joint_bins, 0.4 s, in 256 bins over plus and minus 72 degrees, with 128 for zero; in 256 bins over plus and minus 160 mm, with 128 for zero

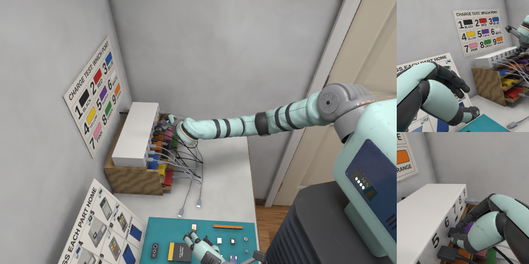R joints 19 38 -4 92 131 100 -78, 524 -526 194, 73 -27 -62, -32 -95 3, 2, tips 11 29 103, 13 50 105, 5 38 53. L joints 50 38 -66 103 21 -19 83, 452 -66 208, 3 -72 -69, -78 42 -47, 26, tips 13 -20 104, 18 -58 105, 4 -58 105. Torso joints 324. Base. Camera 509 192 875, -14 -69 -71, -98 19 0

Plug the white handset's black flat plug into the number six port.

129 128 128 127 128 127 128 0 128 128 128 128 128 128 128 128 128 128 128 128 128 128 128 128 83 128 128 128 128 128 128 128 128 128 128 128 128 128
